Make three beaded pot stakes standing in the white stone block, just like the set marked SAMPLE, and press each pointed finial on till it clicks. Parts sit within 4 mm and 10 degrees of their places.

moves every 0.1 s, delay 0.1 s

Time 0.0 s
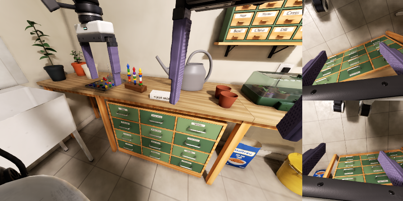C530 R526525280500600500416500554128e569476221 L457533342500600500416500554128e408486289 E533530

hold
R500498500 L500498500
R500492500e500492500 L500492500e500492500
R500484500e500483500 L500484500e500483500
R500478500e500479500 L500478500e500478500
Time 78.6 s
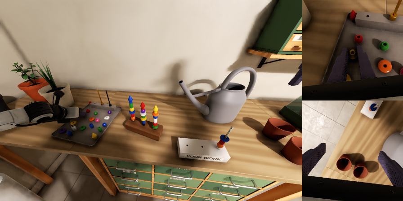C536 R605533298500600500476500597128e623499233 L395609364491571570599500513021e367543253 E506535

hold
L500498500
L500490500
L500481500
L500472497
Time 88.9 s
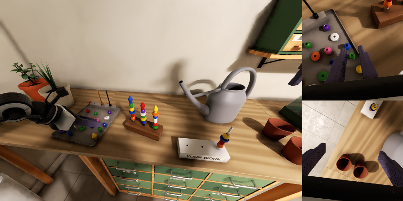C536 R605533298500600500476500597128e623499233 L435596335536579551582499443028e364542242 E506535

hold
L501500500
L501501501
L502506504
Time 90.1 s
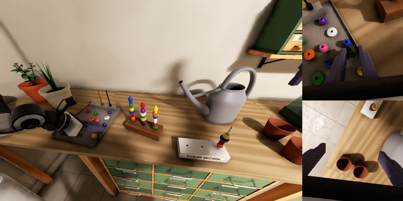C536 R605533298500600500476500597128e623499233 L436606337535579551583500444028e365543245 E506535

L500500500500500500472
hold
hold
hold
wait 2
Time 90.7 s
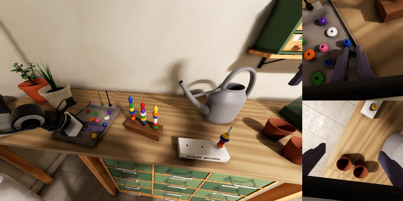C536 R605533298500600500476500597128e623499233 L435607337534579551583500444017e365543245 E506535

L500498500
L500490500
L500481499
L499471498
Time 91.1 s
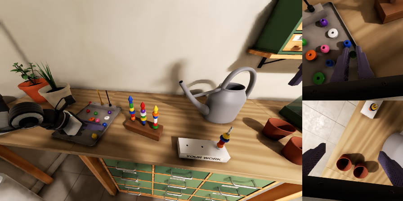C536 R605533298500600500476500597128e623499233 L436603337535579551583500444016e365543245 E506535

L497466497
L497471496
L498479497
L499489499
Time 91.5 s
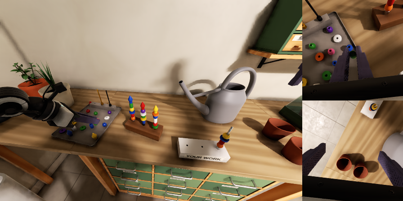C536 R605533298500600500476500597128e623499233 L435591335534579551583500444016e364542243 E506535

hold
hold
L506494499500501500500
L512487497500502500500
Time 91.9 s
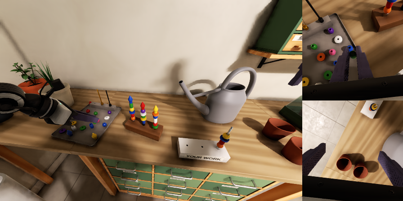C536 R605533298500600500476500597128e623499233 L435589335535579551583500444016e364541243 E506535

L521478495500504500500
L529470493500505500500
L534463492500506500500e508489524
L539459491500507500500e510485530
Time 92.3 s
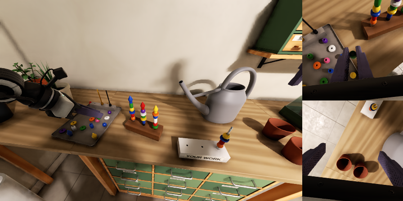C536 R605533298500600500476500597128e623499233 L445577333538579549579500439016e365540248 E506535

L543460490500508500500e514480533
L546464489499508500500
L548467489500508499500
L551472488500508499500
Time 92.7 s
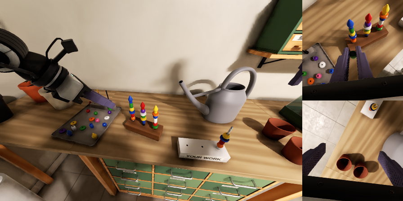C536 R605533298500600500476500597128e623499233 L464560328543579544571500430016e371531263 E506535

L554478487500508499500
L556484486500508500500
L557490487501508500500e536478531
L558494487501507499500e538480528
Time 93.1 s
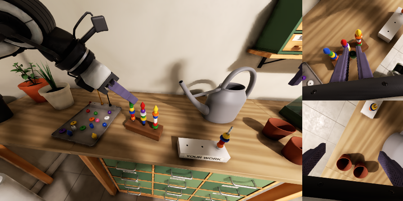C536 R605533298500600500476500597128e623499233 L488551322547579538562500422016e385522279 E506535

L558498486500507499500e541483526
L558501486500508499500
L558503486500508499500
L558505486500507499500
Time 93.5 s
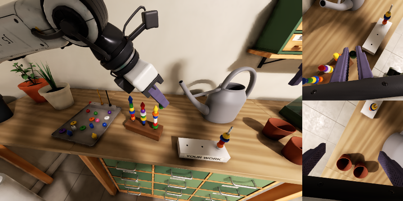C536 R605533298500600500476500597128e623499233 L514551316551579533553500415016e403514291 E506535

L558507486500507499500
L557509487501507499500
L557511487501507499500e549498509
L555512487500507499500e548500506
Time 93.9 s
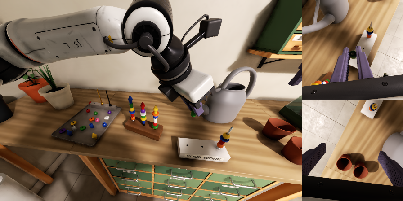C536 R605533298500600500476500597128e623499233 L540554310555579527544500410016e426511299 E506535

L549512489500507499500e542505504
L540511491500506499500e535507502
L528508494500504499500e524505500
L518505496
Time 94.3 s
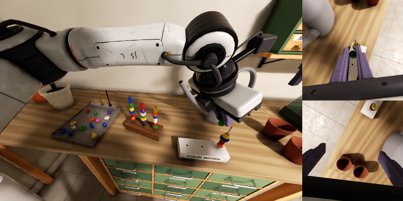C536 R605533298500600500476500597128e623499233 L560560305557580521535500406016e446512300 E506535

L509502498501501499500
hold
hold
hold
